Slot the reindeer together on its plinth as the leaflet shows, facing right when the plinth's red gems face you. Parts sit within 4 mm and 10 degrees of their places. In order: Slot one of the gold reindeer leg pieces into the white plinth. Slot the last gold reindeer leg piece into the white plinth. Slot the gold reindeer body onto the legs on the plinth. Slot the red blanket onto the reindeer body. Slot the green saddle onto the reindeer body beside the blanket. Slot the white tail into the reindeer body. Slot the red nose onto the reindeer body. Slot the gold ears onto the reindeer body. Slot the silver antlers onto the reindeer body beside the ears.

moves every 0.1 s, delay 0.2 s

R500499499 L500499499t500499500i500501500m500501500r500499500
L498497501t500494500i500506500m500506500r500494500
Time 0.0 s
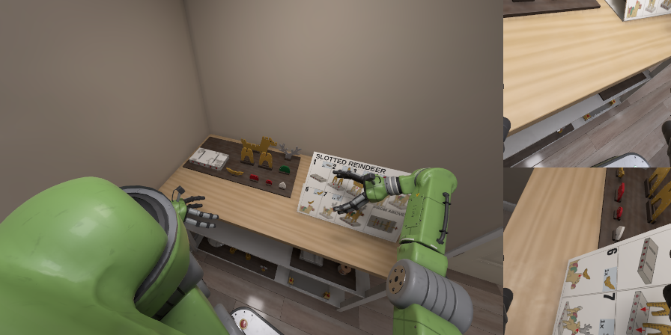C545 R580635350430562535520470593126t518426647i518574647m482574647r482426647e581605265 L453655343578555530553468421126t518574647i518426647m482426647r482574647e458619269 E533545

Re501498501 L495493506501502501500t500488500i500512500m500512500r500488500e494503507
Re500497501 L492488511502503502500t500489500i500512500m500512500r500488500e489505513
Re500497501 L490483516502504503500t500491500i500511500m500511500r500489500e485502517
L488477521503505504500t500494500i500511500m500511500r500489500e481492522
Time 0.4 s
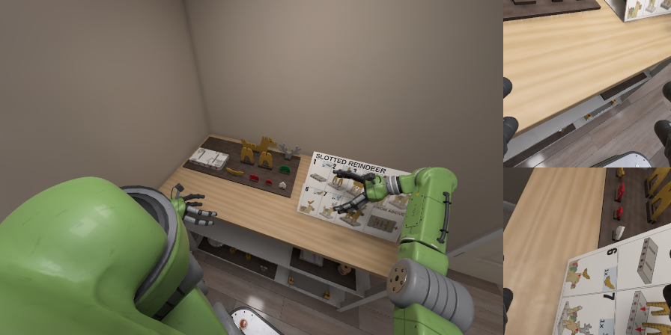C545 R580634350430562535520470593126t518426647i518574647m482574647r482426647e581604265 L452653345578556529552470420114t518565647i518435647m482435647r482565647e457619270 E533545

Re500502500 L487471525503506504500t500495500i500511500m500511500r500489500e479484527
L488466527504507505500t500495500i500511500m500511500r500489500e479481529
L491465528505508506500t500493500i500511500m500511500r500489500
L495465529505508506500t500492500i500511500m500511500r500489500
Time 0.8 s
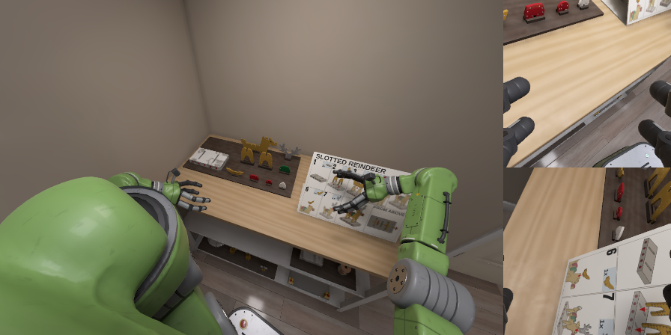C545 R580634350430562535520470593126t518426647i518574647m482574647r482426647e581604265 L447643355577559525547475415092t518556647i518448647m482448647r482552647e450616279 E533545

L497466530505509506500t500491500i500512500m500512500r500488500
L499468533506510507500t500491500i500512500m500512500r500488500
L502472536507510507500t500491500i500512500m500512500r500488500
L504478534507509507500t500492500i500512500m500512500r500488500
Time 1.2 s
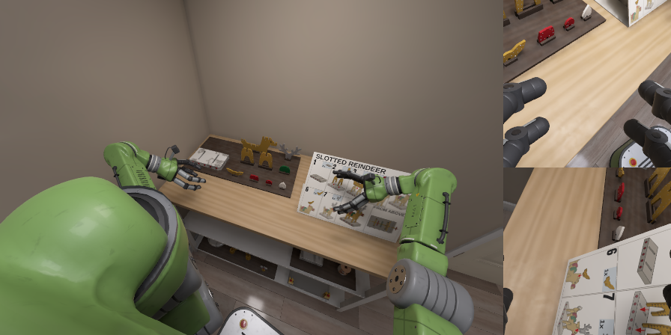C545 R580635350430562535520470593126t518426647i518574647m482574647r482426647e581604265 L445629368574564519536485408069t518547647i518462647m482462647r482538647e442606292 E533545

Re501500501 L504483530506508506500t500490500i500513500m500513500r500487500e495482528
L504487523505507505500t500488500i500513500m500513500r500487500
L504491516504505504500t500488500i500506500m500506500r500494500
L503495508503502502500t500487500i500505500m500505500r500495500
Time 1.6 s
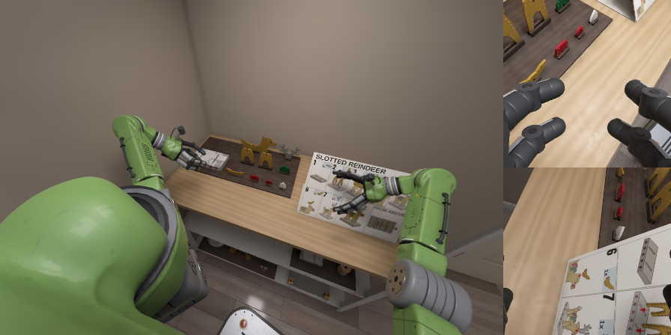C545 R580635350430562535520471593126t518426647i518574647m482574647r482426647e581605264 L447621382571569514523496403043t518535647i518476647m482476647r482524647e438598306 E533545

Lt500493499i500502499m500502499r500498499
Lt500493497i500514495m500514495r500486495
L499499498t500497500i500501500m500501500r500499500
Lt500497499i500503499m500503499r500497499
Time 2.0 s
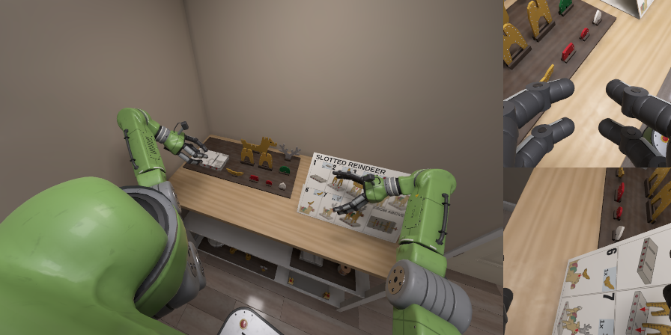C545 R580635350430562535520471593126t518426647i518574647m482574647r482426647e581605264 L447620386569571514520500402023t518522647i518483647m482483647r482517647e438595311 E533545

Lt500491497i500510496m500510496r500490496
Lt500498501i500497501m500497501r500504501
L501499498t500498500i500503499m500503499r500497499
L501498497t500503502i500491503m500491503r500509503
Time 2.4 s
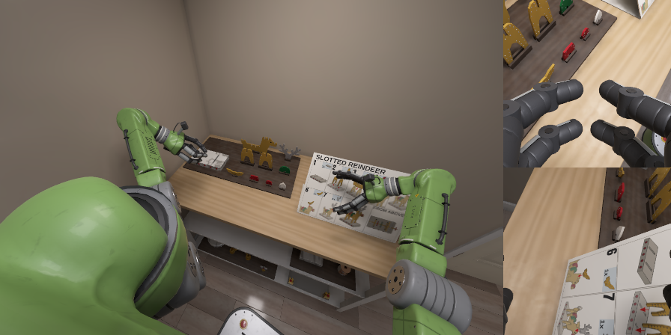C545 R580635350430562535520471593126t518426647i518574647m482574647r482426647e581605264 L447620386569571514520500402007t518514644i518492643m482492643r482508643e438596311 E533545

L501498496
Lt500502501
L500499498
hold
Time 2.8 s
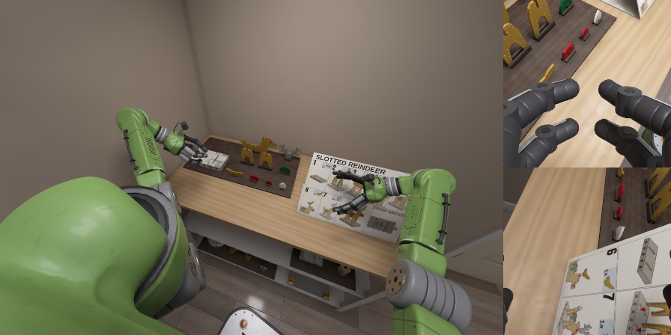C545 R580635350430562535520471593126t518426647i518574647m482574647r482426647e581605264 L447619386569571514520500402016t518516646i518485646m482485646r482515646e438596310 E533545

B500501499
B498504494
R500499498 B494511483
B490520471
B487528461
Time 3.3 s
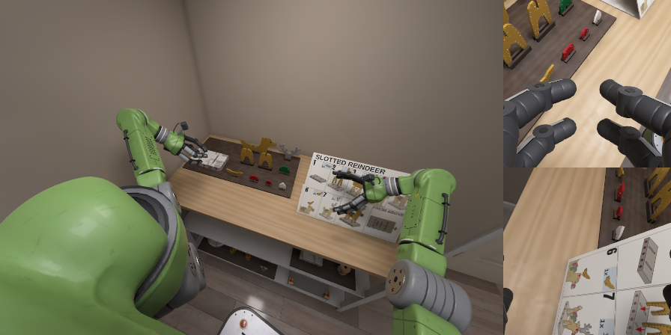C545 R580636350430562535520471593126t518426647i518574647m482574647r482426647e581605264 L447619386569571514520500402018t518517646i518483646m482483646r482517646e438596310 E533545

B484535452
B481541443
B479546435
B478550428
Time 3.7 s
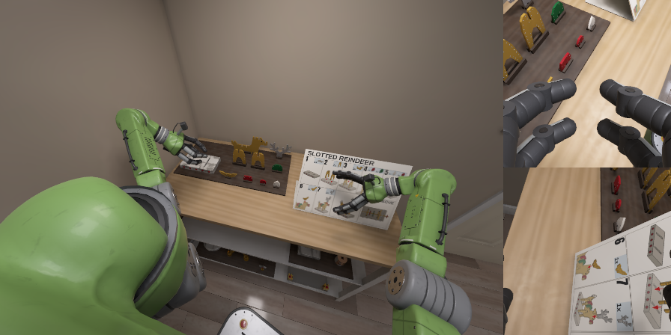C545 R580635350430562535520470593126t518426647i518574647m482574647r482426647e580606264 L447619386569571514520500402018t518517646i518483646m482483646r482517646e437596311 E532545

B477553424
B476555422
B476556421
B477556422
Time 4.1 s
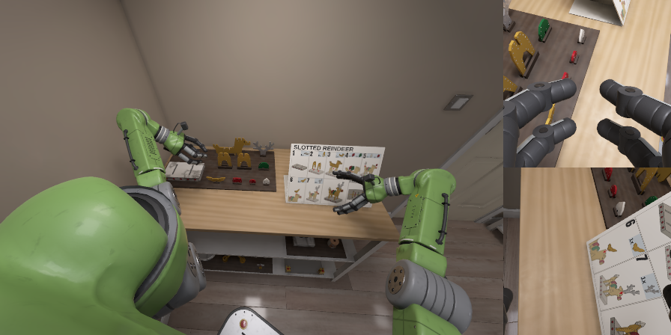C545 R580635350430562535520470593126t518426647i518574647m482574647r482426647e581605265 L447619386569571514520500402018t518517646i518483646m482483646r482517646e438596311 E533545

B477554424
B478551428
B479546434
B481541441
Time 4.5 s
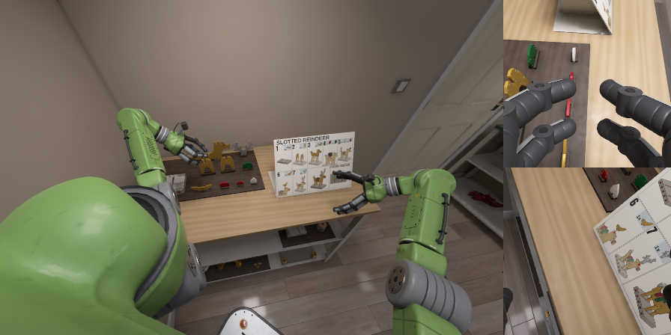C545 R581635350430562535520470593126t518426647i518574647m482574647r482426647e582605265 L447619386569571514520500402018t518517646i518483646m482483646r482517646e439596311 E533545

B484536449
B487529458
B490521469
B493513480
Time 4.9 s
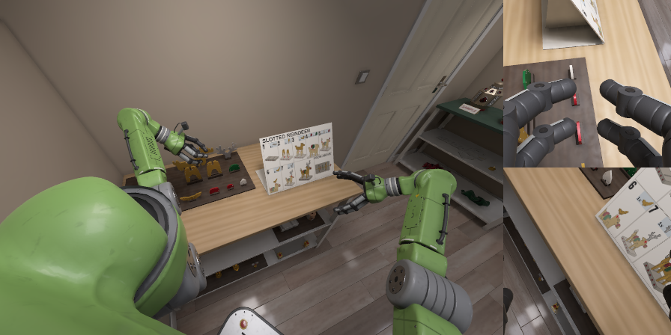C545 R581635350430562535520470593126t518426647i518574647m482574647r482426647e583605265 L448620386569571514520500402018t518517646i518483646m482483646r482517646e439596311 E533545

B497506491
hold
hold
hold
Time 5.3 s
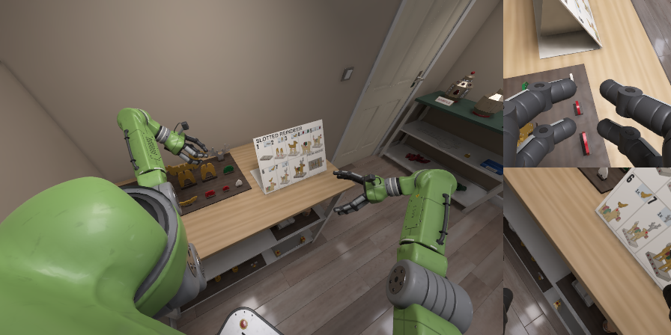C545 R581635350430562535520470593126t518426647i518574647m482574647r482426647e583605264 L448620386569571514520500402018t518517646i518483646m482483646r482517646e440596310 E533545

hold
hold
hold
hold
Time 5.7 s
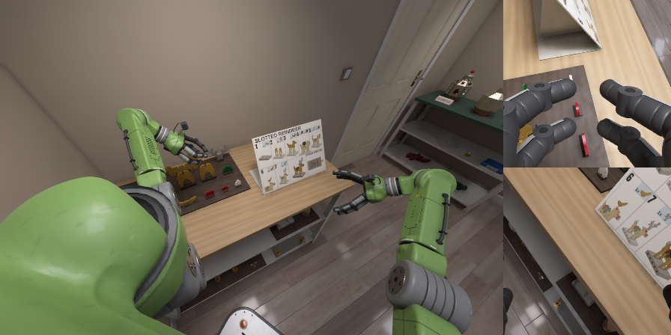C545 R580636350430562535520471593126t518426647i518574647m482574647r482426647e581605264 L447619386569571514520500402018t518517646i518483646m482483646r482517646e437596311 E533545

hold
hold
R500501498 L501500498
R500506498e500507501 L500506498e500508501
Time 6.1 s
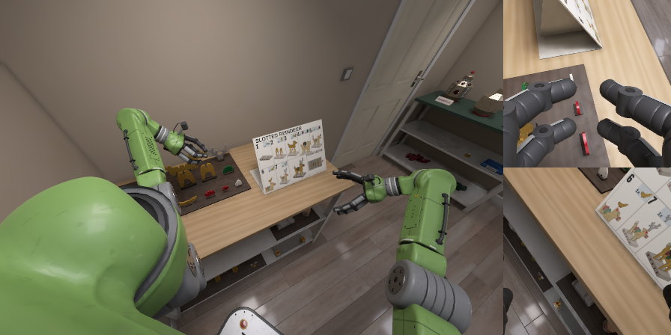C545 R580635350430562535520471593126t518426647i518574647m482574647r482426647e582605264 L447620386569571514520500402018t518517646i518483646m482483646r482517646e438596310 E533545

R499514498e501515502 L499515498e500516501
R500522499e501520501 L500522499e500522501
R500526499e501522501 L500525499e500525501
R501524499e501523501 L501523499e500525501
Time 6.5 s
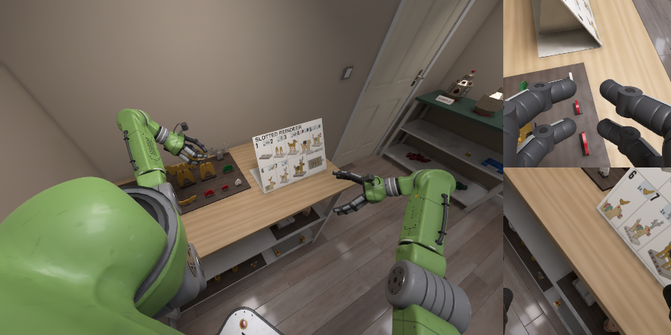C545 R580636350430562535520471593126t518426647i518574647m482574647r482426647e581606264 L447620386569571514520500402018t518517646i518483646m482483646r482517646e438596311 E533545

R501522498e501522501 L501521498e500523501
R500520498e500520501 L501520498e500522501
R500519498e500520501 L500519498e500521501
R500515498e501519502 L500515498e500518502
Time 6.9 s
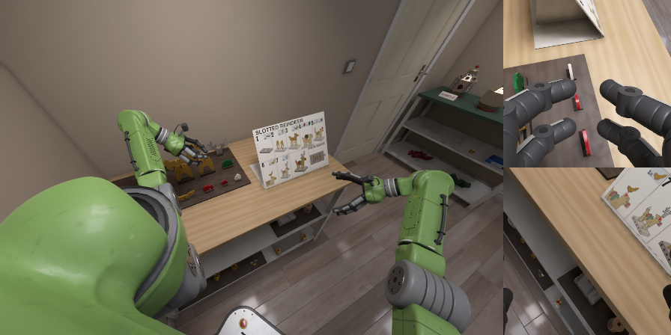C545 R580637350430562535520471593126t518426647i518574647m482574647r482426647e581606264 L447621386569571514520500402018t518517646i518483646m482483646r482517646e438597310 E533545

R500508498e501512502 L500507498e500511502
hold
hold
hold
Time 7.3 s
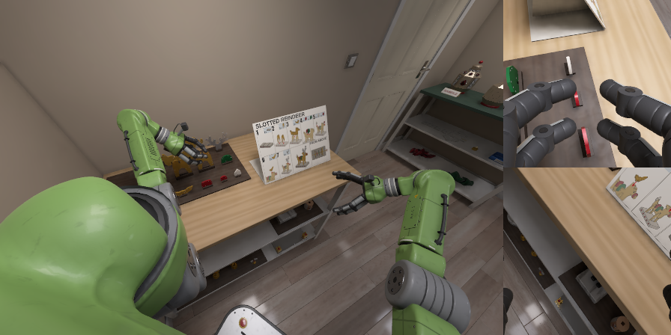C545 R580636350430562535520471593126t518426647i518574647m482574647r482426647e581606264 L447620386569571514520500402018t518517646i518483646m482483646r482517646e438596310 E533545

hold
L495500501
Re501501501 L488501504500499500500e494493505
L478502507500497500500
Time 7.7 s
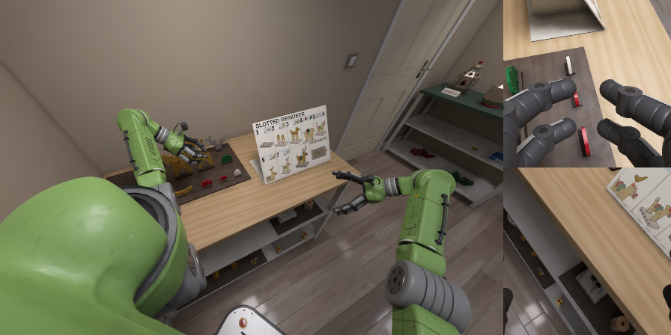C545 R580636350430562535520471593126t518426647i518574647m482574647r482426647e581606264 L447620386569571514520500402018t518517646i518483646m482483646r482517646e438596311 E533545

L471502509500495500500
L463504511500492500500
L458506514501490501500
L456509515501489501500
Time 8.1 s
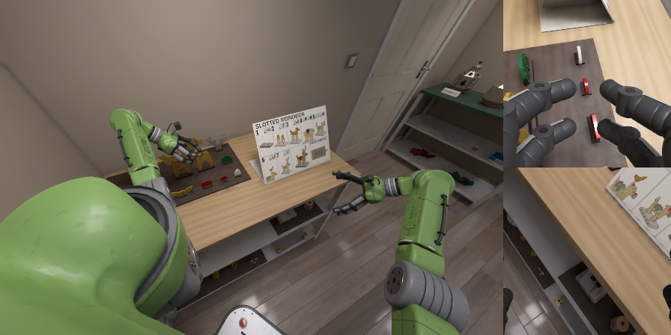C545 R580636350430562535520471593126t518426647i518574647m482574647r482426647e581607264 L438621389569571516524499403018t518517646i518483646m482483646r482517646e433594314 E533545

Re501498501 L457510514501489501500e477507509
L462511512501491501500
L470510509501494501500
L479508505500496501500
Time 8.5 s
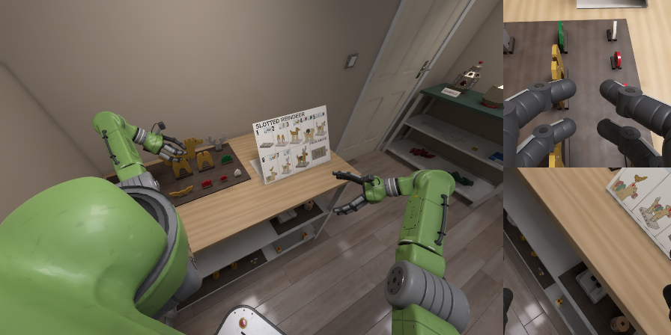C545 R580636350430562535520470593126t518426647i518574647m482574647r482426647e582606264 L420625396566571526538499407018t518517646i518483646m482483646r482517646e423594318 E533545

L488506502
L494502500
hold
hold
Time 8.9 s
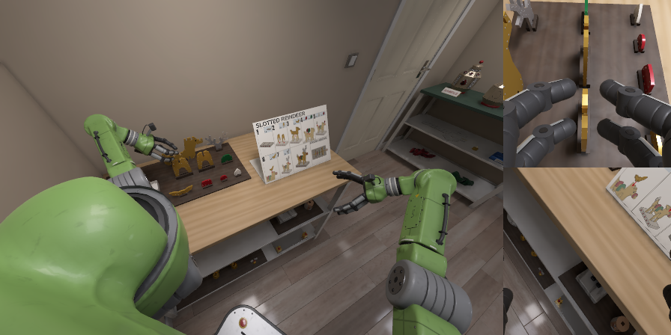C545 R581635350430562535520471593126t518426647i518574647m482574647r482426647e582605264 L410629400564571530543499410018t518517646i518483646m482483646r482517646e418593320 E533545

hold
L501505498501500500500
L502513498
L504522499
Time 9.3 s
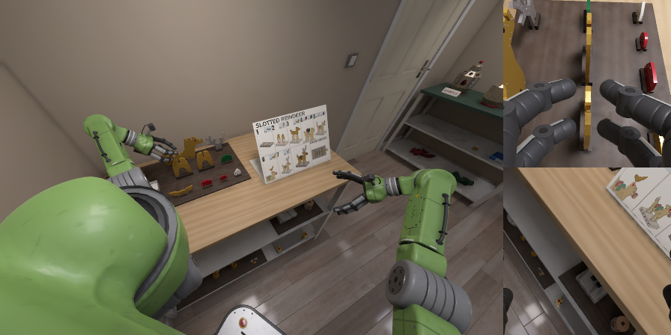C545 R580635350430562535520471593126t518426647i518574647m482574647r482426647e582605264 L409629400563571530543500410018t518517646i518483646m482483646r482517646e417593321 E533545

L506526501
L506525501
L506520501501499500500
L505514500
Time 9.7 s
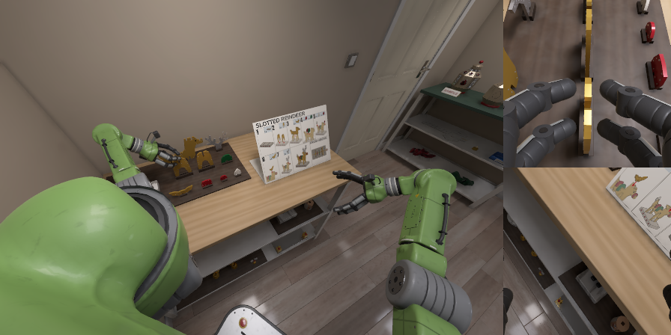C545 R580635350430562535520471593126t518426647i518574647m482574647r482426647e582605264 L411639401564571531543500410018t518517646i518483646m482483646r482517646e419598320 E533545

L503509500
L502504499500500500500
hold
hold
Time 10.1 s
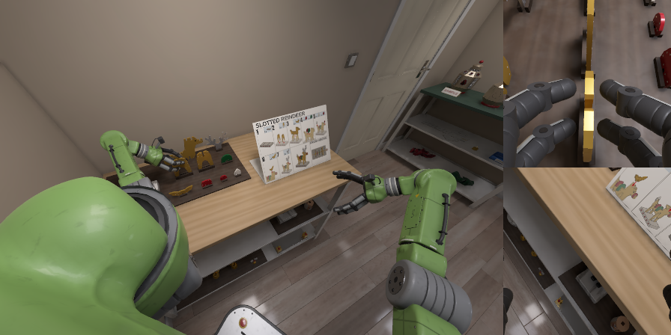C545 R580635350430562535520471593126t518426647i518574647m482574647r482426647e582605264 L413645401564570532544500410018t518517646i518483646m482483646r482517646e420602320 E533545

Lt500496500i500504500m500504500r500496500
hold
Lt500496500i500504500m500504500r500496500
Lt500496500i500504500m500504500r500496500
Lt500496500i500504500m500504500r500496500
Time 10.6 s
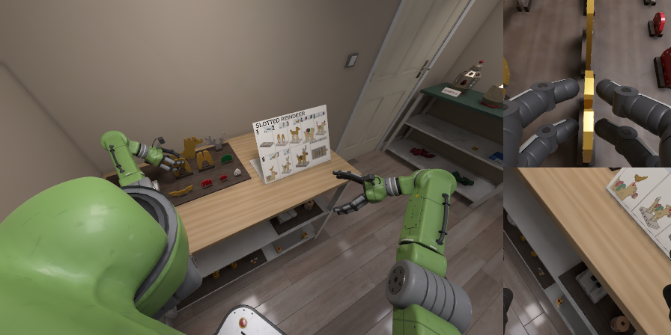C545 R580635350430562535520471593126t518426647i518574647m482574647r482426647e582605264 L413645401564571531544500410011t518514646i518486646m482486646r482514646e420602320 E533545

Lt500496500i500504500m500504500r500496500
Lt500496500i500504500m500505500r500495500
Lt500501500i500499500m500500501r500495500
Lt500495497i500509496m500508496r500492496
Lt500488494i500518491m500517491r500484491
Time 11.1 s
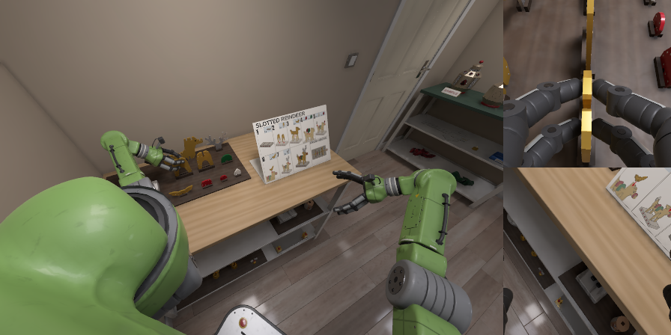C545 R580635350430562535520471593126t518426647i518574647m482574647r482426647e582605264 L413645401564571531544500410004t518509647i518490647m482490647r482510647e420602320 E533545

Lt500483492i500525487m500524486r500477486
L501499499i500523488m500523488
Lr500478488
L500497498
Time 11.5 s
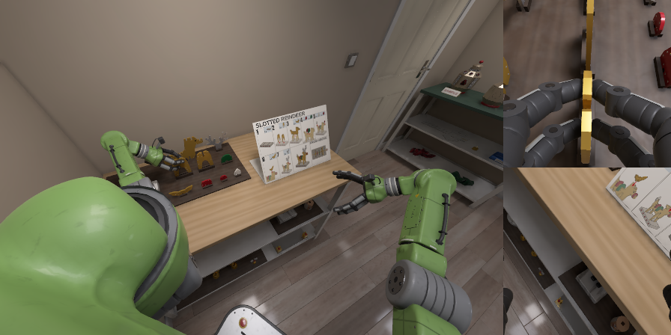C545 R580635350430562535520471593126t518426647i518574647m482574647r482426647e582605264 L413645401564571531544500410000t518508646i518491646m482492646r482508646e420602320 E533545

L500494498
L501488498
L500481498500499500500
L498475496500497500500
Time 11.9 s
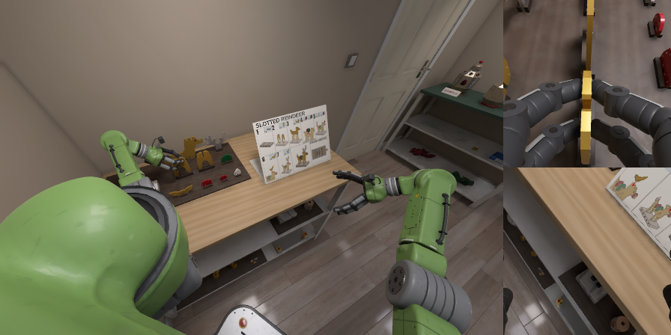C545 R580635350430562535520471593126t518426647i518574647m482574647r482426647e582605264 L413644401564571531544500410000t518508646i518491646m482492646r482508646e420602320 E533545

L494472491500493500500e501500491
L489471486500487500500
L484474483500483500500
L482478481500482500500
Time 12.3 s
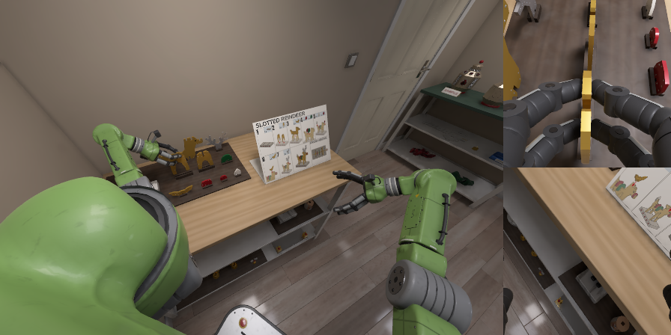C545 R580635350430562535520471593126t518426647i518574647m482574647r482426647e582605264 L411635400561571535549500413000t518508646i518491646m482492646r482508646e420600318 E533545

L482483481500482499500
L482487481501481499500
L481491481500481500500
L480494480500481500500
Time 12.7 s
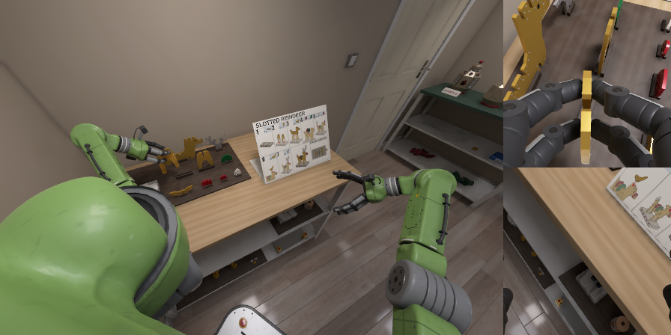C545 R580635350430562535520470593126t518426647i518574647m482574647r482426647e582605264 L404625394550571550570500429000t518508646i518491646m482492646r482508646e422604308 E533545

L480496480500482500500
L479498480500482500500
L479500480500481500500
L479503480500481500500
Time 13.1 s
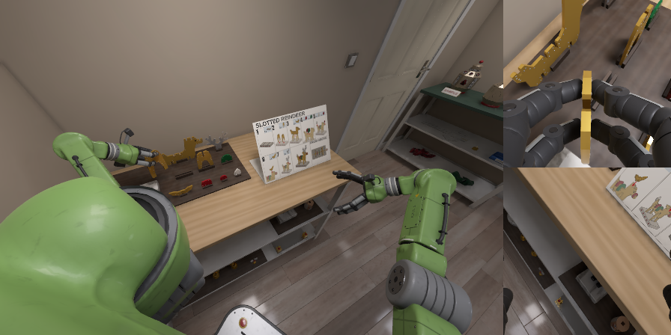C545 R580635350430562535520471593126t518426647i518574647m482574647r482426647e582605264 L394623386534571562587501451000t518508646i518491646m482492646r482508646e425609299 E533545

L479504480500481500500
Re500499501 L479505480500481500500e508515487
L478507480500481500500
L478508481500481500500
